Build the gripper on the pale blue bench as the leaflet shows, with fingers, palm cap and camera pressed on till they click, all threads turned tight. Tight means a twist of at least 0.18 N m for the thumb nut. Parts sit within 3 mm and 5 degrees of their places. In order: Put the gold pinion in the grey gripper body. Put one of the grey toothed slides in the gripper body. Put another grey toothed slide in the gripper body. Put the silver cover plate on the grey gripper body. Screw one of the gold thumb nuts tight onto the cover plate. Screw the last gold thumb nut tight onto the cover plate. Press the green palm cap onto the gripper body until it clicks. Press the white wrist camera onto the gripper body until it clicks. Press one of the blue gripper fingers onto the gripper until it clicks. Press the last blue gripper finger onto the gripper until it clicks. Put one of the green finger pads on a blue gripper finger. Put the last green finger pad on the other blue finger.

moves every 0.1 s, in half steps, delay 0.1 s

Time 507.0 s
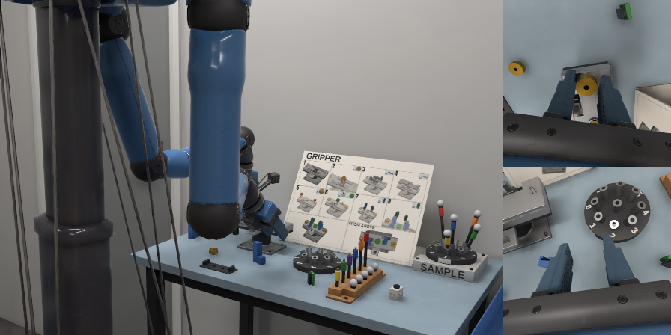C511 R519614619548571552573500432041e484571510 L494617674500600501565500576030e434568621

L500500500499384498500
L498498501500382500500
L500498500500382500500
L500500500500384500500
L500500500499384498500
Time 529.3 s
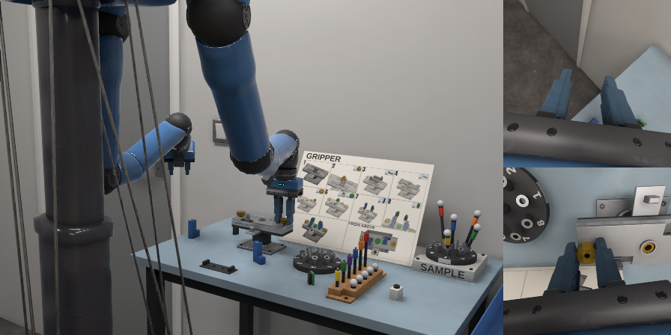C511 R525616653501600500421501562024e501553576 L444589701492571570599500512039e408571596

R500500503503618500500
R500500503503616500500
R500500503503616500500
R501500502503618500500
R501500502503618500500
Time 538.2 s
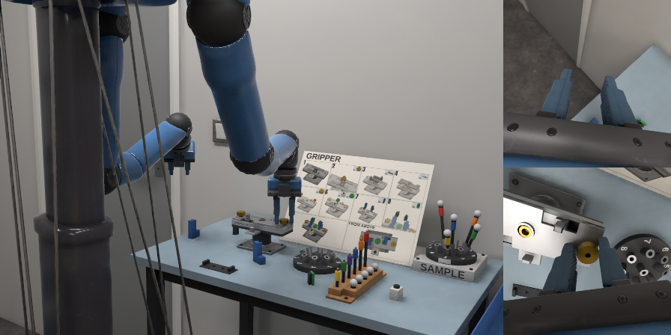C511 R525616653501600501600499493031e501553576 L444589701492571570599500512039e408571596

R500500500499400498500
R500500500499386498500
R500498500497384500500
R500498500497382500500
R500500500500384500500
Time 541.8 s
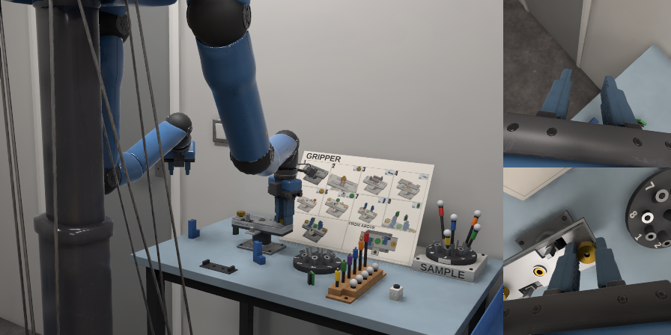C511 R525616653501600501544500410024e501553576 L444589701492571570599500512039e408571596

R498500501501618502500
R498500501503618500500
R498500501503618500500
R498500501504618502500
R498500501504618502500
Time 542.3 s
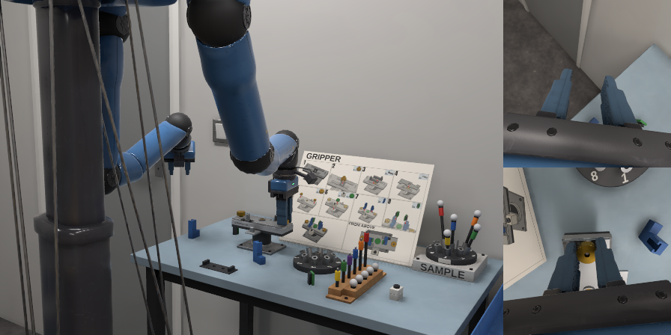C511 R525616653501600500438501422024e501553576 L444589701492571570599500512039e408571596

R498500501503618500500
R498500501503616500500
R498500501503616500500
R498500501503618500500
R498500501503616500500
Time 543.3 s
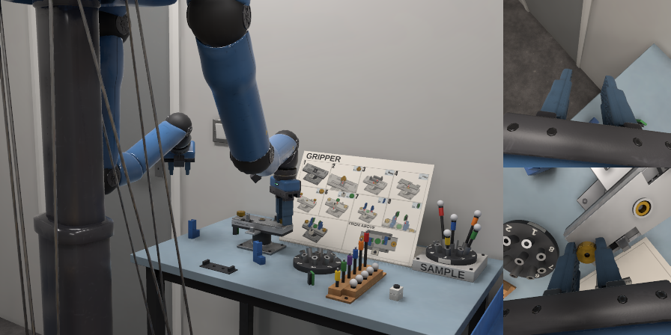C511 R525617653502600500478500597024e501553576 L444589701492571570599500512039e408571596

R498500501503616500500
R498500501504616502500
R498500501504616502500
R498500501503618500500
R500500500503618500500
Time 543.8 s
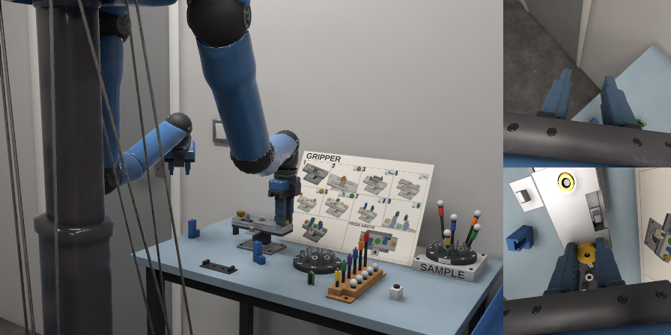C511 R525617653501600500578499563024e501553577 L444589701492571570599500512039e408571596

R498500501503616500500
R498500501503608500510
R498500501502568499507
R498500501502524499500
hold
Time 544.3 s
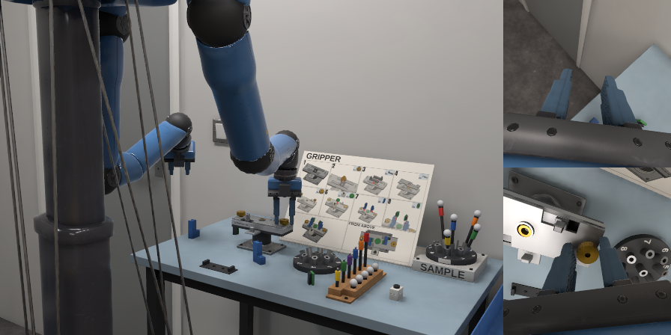C511 R525617653501600500600499492034e501553576 L444589701492571570599500512039e408571596

hold
hold
hold
hold
hold
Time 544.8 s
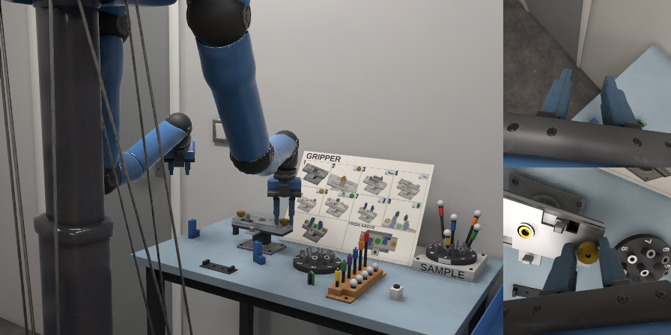C511 R525617653501600501600499493031e501553576 L444589701492571570599500512039e408571596

R500498500500450500500
R500498500499400498500
R502500499499384498500
R500500500497384500500
R500500500497384500500
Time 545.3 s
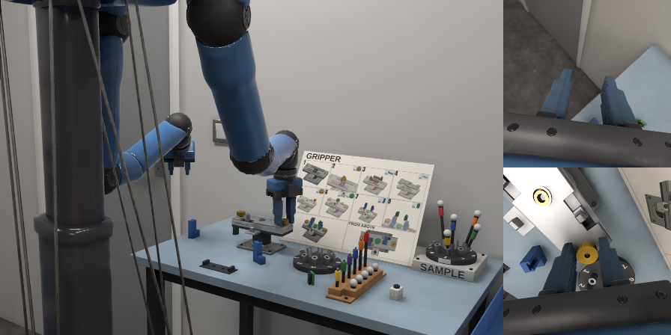C511 R525617653501600501573499568031e501553576 L444589701492571570599500512039e408571596

R500498500500384500500
R499500498500384500500
R499500498499382498500
R500500500499382498500
R500500500499384498500
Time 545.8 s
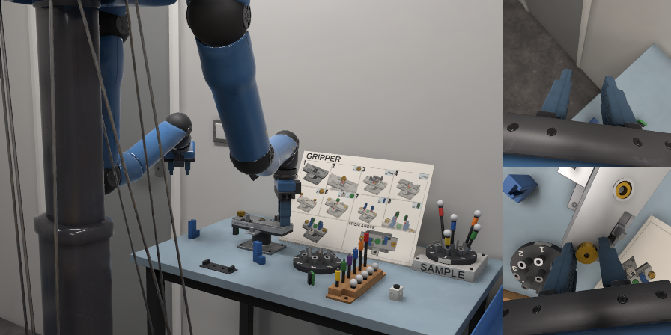C511 R525617653501600501470499595031e501553576 L444589701492571570599500512039e408571596

R500498500497384500500
R500498500497384500500
R500500500499384498500
R500500500499382498500
R500498500499382498500
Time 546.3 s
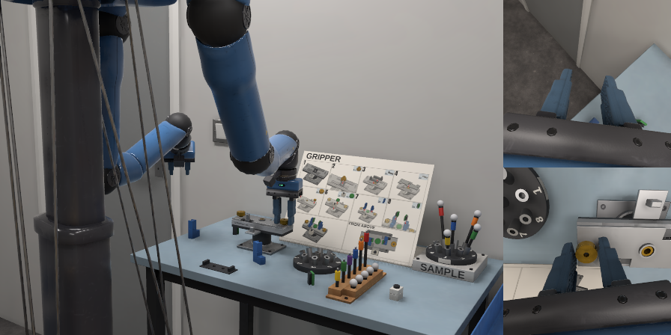C511 R525617653501600501401501515031e501553576 L444589701492571570599500512039e408571596

R500498500499384498500
R499500498497384500500
R500500500497384500500
R500500500499384498500
R500500500499384498500
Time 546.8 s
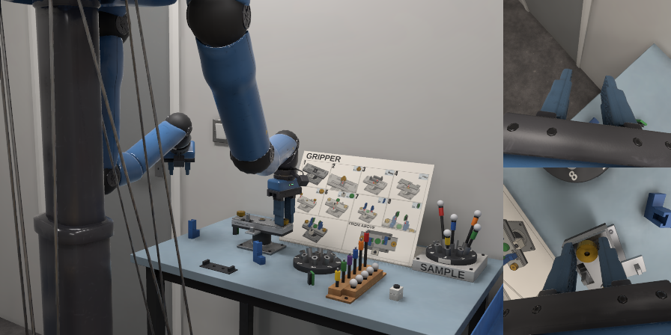C511 R525617653501600501444501417031e501553576 L444589701492571570599500512039e408571596

R500500500499384498500
R500498500500382500500
R499500498500382500500
R500500500499384498500
R500500500499384498500
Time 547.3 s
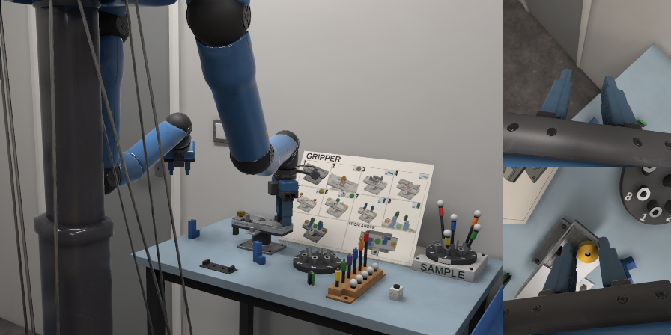C511 R525617653501600501550500413031e501553576 L444589701492571570599500512039e408571596

R500498500499392498482
R500498500499434498500
R500500500500478500500
R500500500500496500500
hold
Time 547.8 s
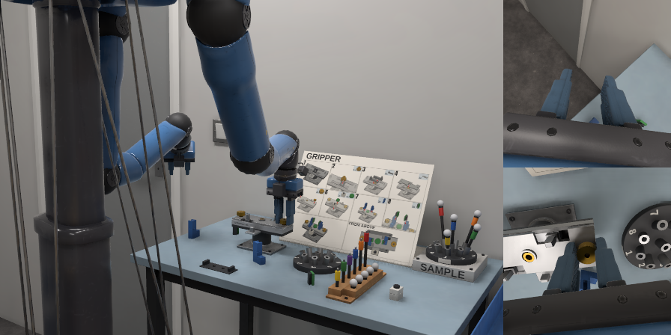C511 R526617653501600501587499450024e501553576 L444589701492571570599500512039e409571596

hold
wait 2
R499500498501550502500
R497500500501600502500
R497500500501616502500
R497500500501616502500
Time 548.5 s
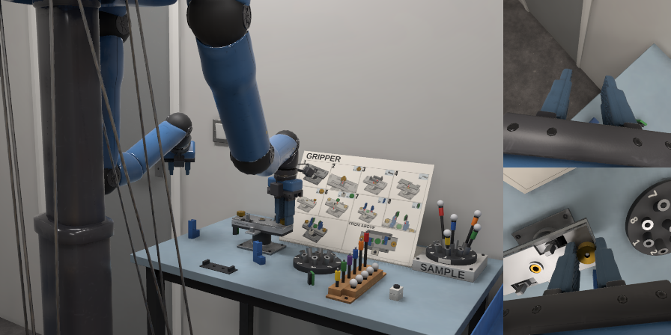C511 R526617653502600501553500415024e501553576 L444589701492571570599500512039e409571596

R497500500501616502500
R498500501504616502500
R497500502504618502500
R497500502504618502500
R497498502503616500500
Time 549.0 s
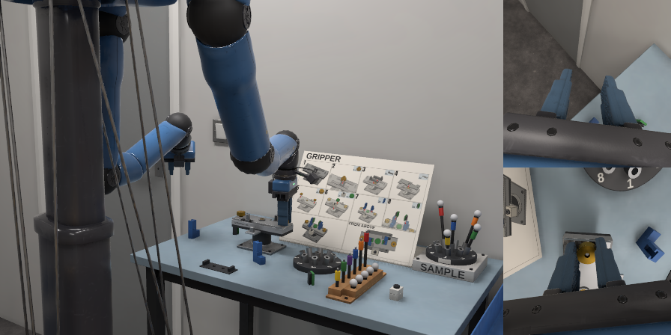C511 R526617653501600500447501415024e501553576 L444589701492571570599500512039e408571596

R497498502503616500500
R497498502503618500500
R500498503503618500500
R500498503503618500500
R498498501503620500500
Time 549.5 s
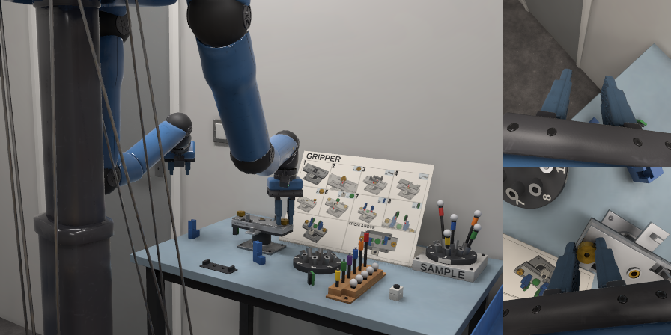C511 R525617653501600500400501510024e501553576 L444589701492571570599500512039e408571596

R499498498503620500500
R497500500503618500500
R497500500501618502500
R497500500501618502500
R498498501501618502500
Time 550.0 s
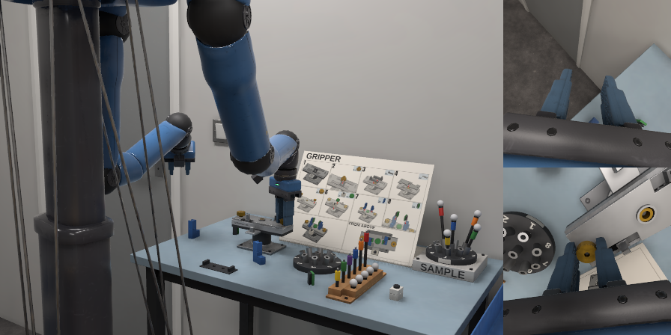C511 R525617653501600501466500594025e501553576 L444589701492571570599500512039e408571596

R501498502503620500500
R501500502503618500500
R500500500503618500500
R500500500503618500500
R500500500503620500500
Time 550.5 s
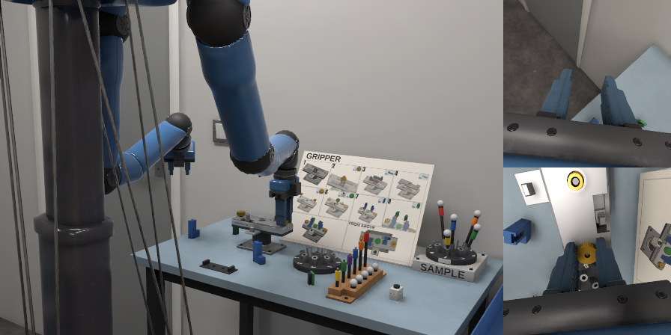C511 R525617653501600500570499572025e501553576 L444589701492571570599500512039e408571596

R500500500503618500500
R500500500503610500510
R499500498502570499506
hold
R499498498500506500500
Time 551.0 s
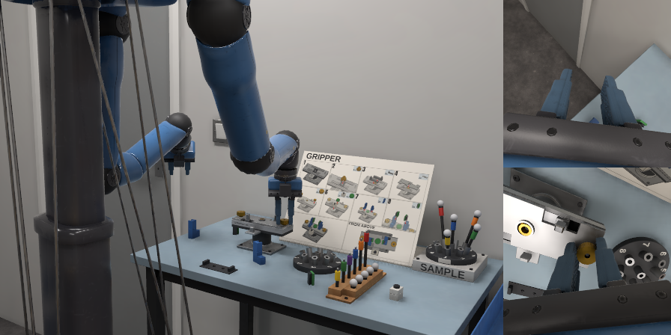C511 R525617653501600501600499494031e501553576 L444589701492571570599500512039e409571596

R500498500
hold
hold
hold
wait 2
R500476500 L510486493505498489500
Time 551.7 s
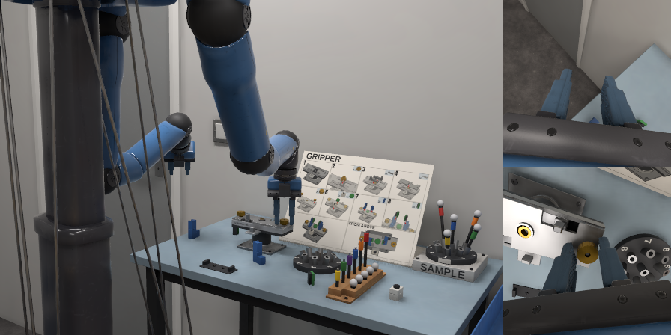C511 R525617653501600501600499493031e501553576 L444589701492571570599500512039e408571596

R504452495500500500507 L523476488507492475500
R515438477504504499500 L542480490506482457500
R527432456512508499500 L558492495501474440500
R543444430516512498500 L569502500494466430500
R558462409519514499500 L570510504490460424500
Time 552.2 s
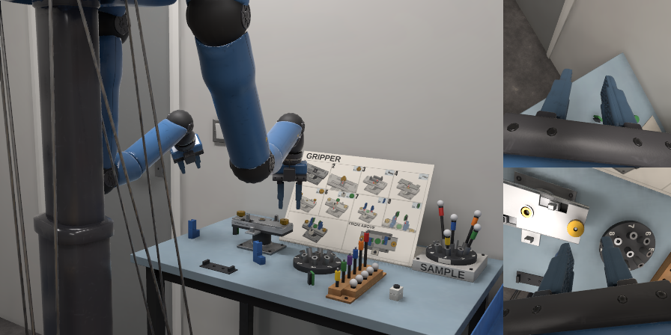C511 R531601644502600509599499487038e502560566 L456586700509569572585457531039e408571596

R565480399522516496500 L565512505486456422500
R569492397524518495500 L561512506480454424500
R569498397524520493500 L555514505476454426500
R569500397524520493500 L552512507474454425500
R569500397526520491500 L551512505472454427500
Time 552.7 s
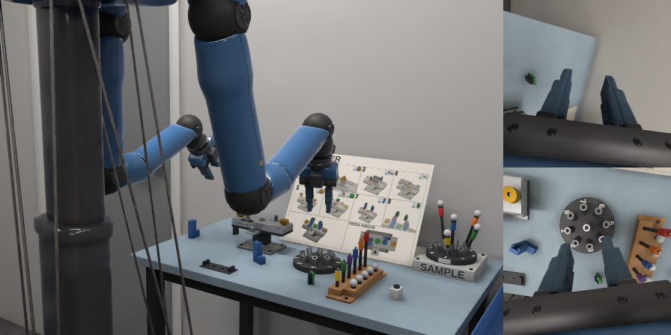C511 R550598616510595531595500470038e498570539 L473589702528568568516427566039e411572601

R569502397526522489500 L550512504469454429500
R570506398523522488500 L548512505465454431500
R571512400523520488500 L546510506463454431500
R572520402523520488500 L548510505459454433500
R570530403522520486500 L545512505458454434500
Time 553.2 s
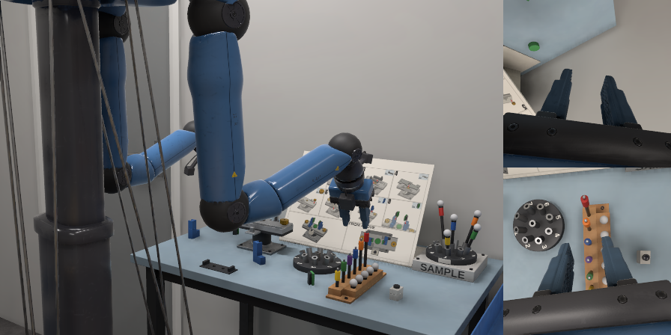C511 R570600588527583549588500452038e486572524 L487592704544565562444466575039e415572605

R567548412520518486500 L545514505455454437500
R561564424516516488500 L545514505453456438500
R549572448513514491500 L544514503451456439500
R533572471509510491500 L542516504448456441500
R517558490504506495500 L541518505445456444500
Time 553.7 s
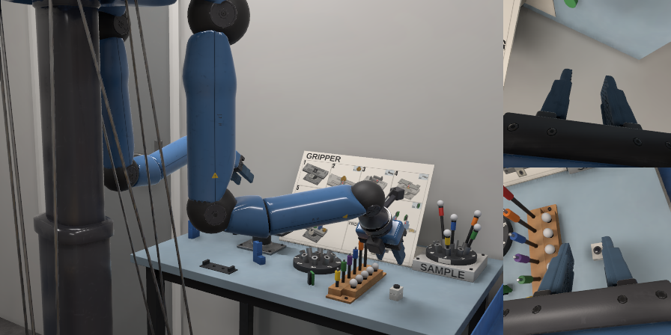C511 R585616571542571556580500440038e482572523 L499597705556562555418539541039e418572610

R507540500 L540518504443456445500
R501522502 L540520504442454446500
L540522504440454447500
L537524503438456451500
L537526503437456454500
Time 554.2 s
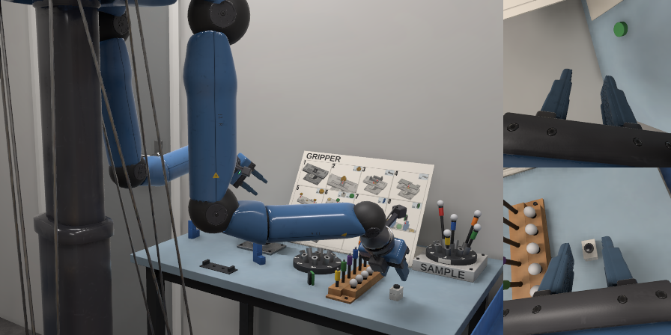C511 R586622570543571556580500439038e483572523 L510603706565559547447580473039e423571616

L535530504436456455500
L535534504435456458500
L532538504434454459500
L530540503432454463500
L527544503432454467500
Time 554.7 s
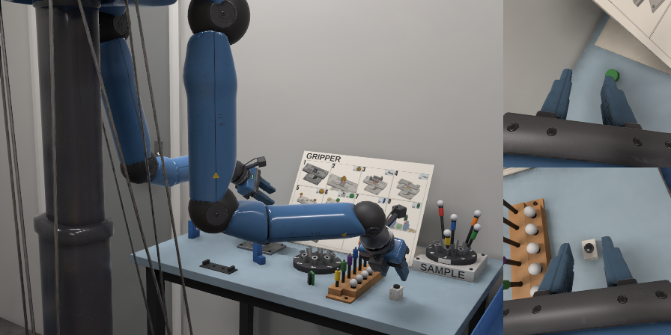C511 R586622570543571556580500439038e483572523 L520613708570559540502554416039e429569623

L524546503433456469500
L518546502441460476500
L512542503451466483500
L508536501467478492500
L504530499479488498500
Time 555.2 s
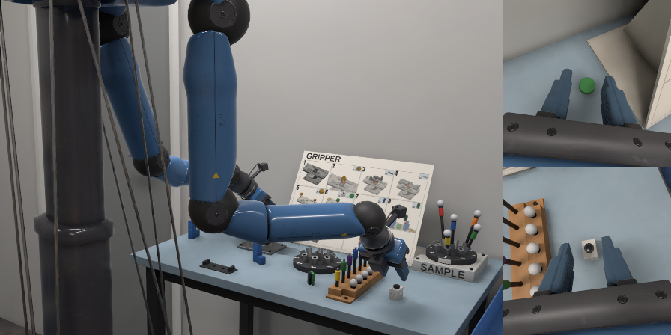C511 R586622571543571556580500439038e483572523 L525625709570563533540504408039e435565630

R500498500502500499500 L503516500
hold
L500498500500500500500
R500500500
L500502500
L511518505
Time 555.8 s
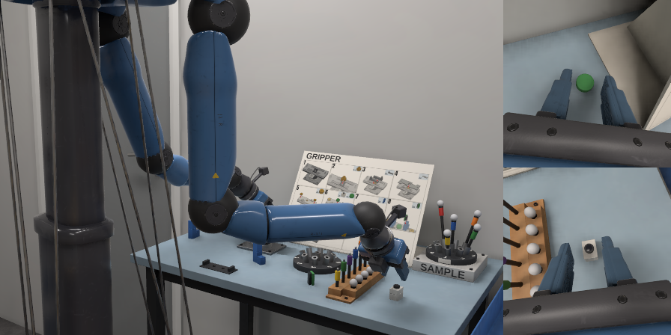C511 R586622571543570557580500439038e483572523 L525628709570564532542500409039e436565631

L521534509
L521536509
L517530507
L510516503
hold
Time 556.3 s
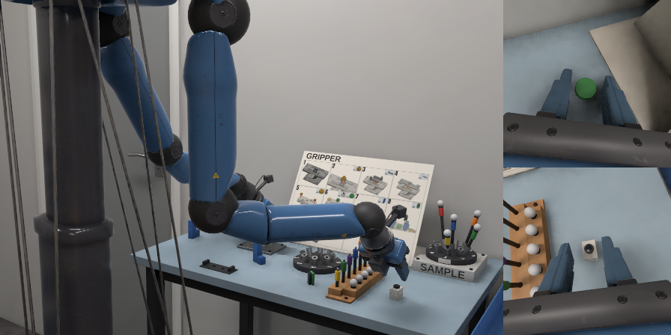C511 R586622571543570557580500439038e483572523 L530636711570564532542500409039e443560639

hold
L500498500500500500477
hold
hold
L500500500
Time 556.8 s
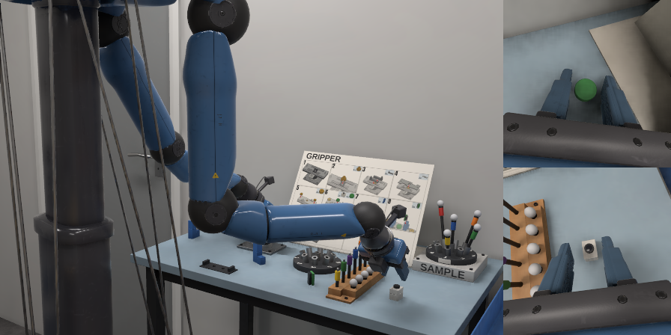C511 R586622571543570557580500439038e483572523 L530636711570564532542500409039e444559639

hold
hold
hold
hold
hold
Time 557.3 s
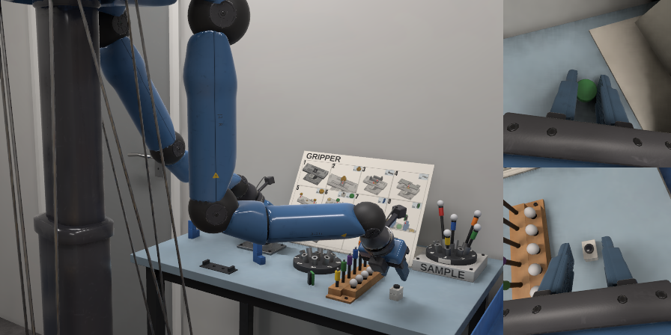C511 R586622571543570557580500439038e483572523 L530636711570564532542500409027e444559639

L500480500
L499456498500502500500
L494434492500504503500
L487420482498506504500
L472422458497508507500
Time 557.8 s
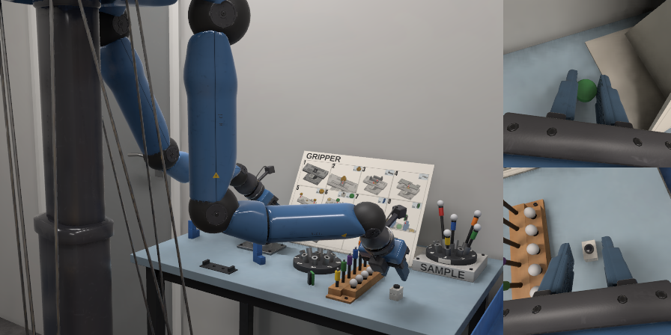C511 R586622571543570557580500439038e483572523 L529622709569566530540500408026e438564632

L456432435496512508500
L445454414496514508500
L442472402497514510500
L446480394497514510500
L455478392497514510500
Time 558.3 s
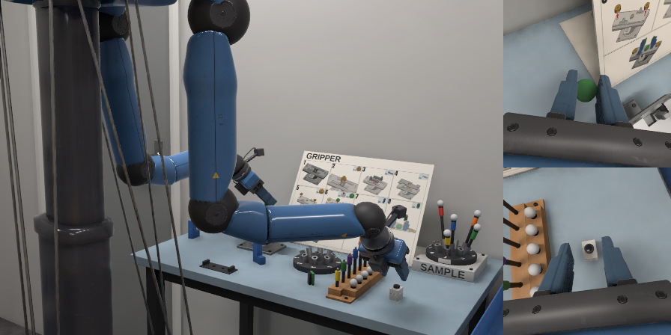C511 R586622571543570557580500439038e483572523 L515610685566572521529501404026e423571614

L471474398496514508500
L487476406496512508500
L504500433
L514526461500506503500
L510534483
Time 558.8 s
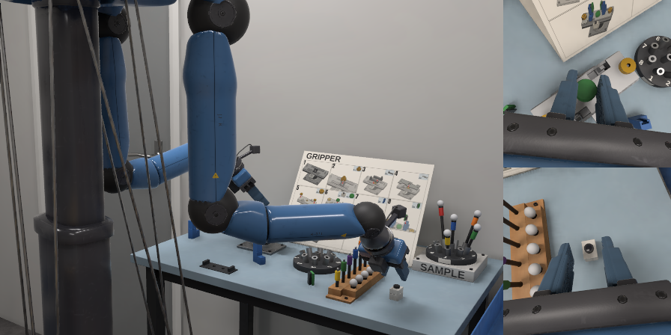C511 R586622570543570557580500439038e483572523 L512608664563576514521501402026e415572605

L502528496
L500516500
hold
hold
hold
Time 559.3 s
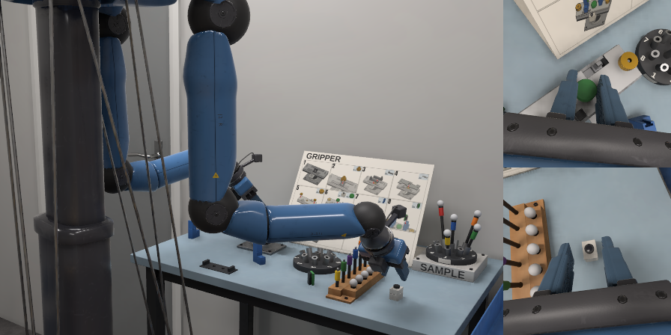C511 R586622571543570557580500439038e483572523 L512612664563576513520501402026e415572605

L502502499
L504504499
L503504500
L500504500
L499506498
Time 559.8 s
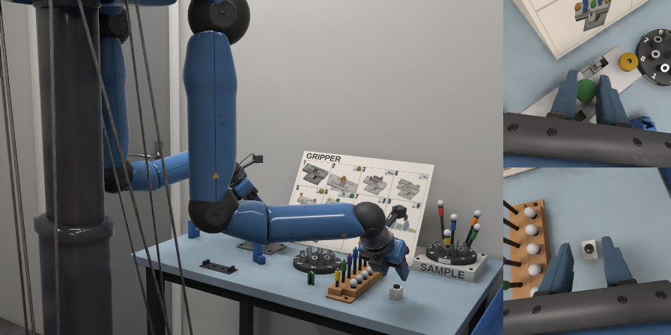C511 R586622571543570557580500439038e483572523 L513613664563576513520501402026e415572605

L497506500499500498500
L494502499500500493500
L492500499502500489500
L493500497503500480500
L494500499506500474500
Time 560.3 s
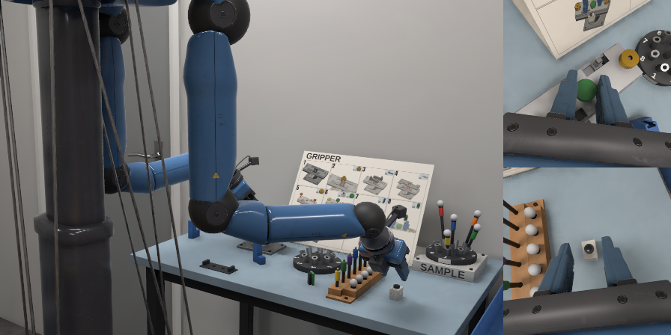C511 R586622571543570557580500439038e483572523 L512614664570570514520500402026e411572602

L496504498504500482500
L499504498
hold
hold
L500508500
L502514499
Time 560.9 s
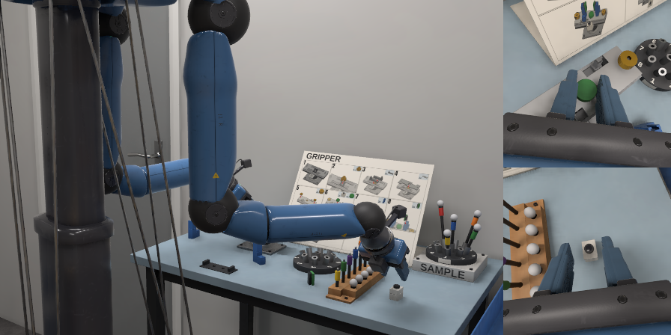C511 R586622571543570557580500439038e483572523 L512614664576564516520500402026e409572600

L502516499
L502518499
hold
hold
L500510497
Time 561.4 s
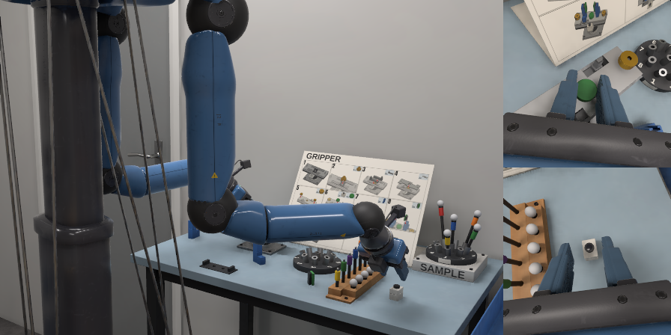C511 R586622570543570557580500439038e483572523 L512614664576563516520501402026e410572600

L500502497
L500496497
L502490499
hold
hold
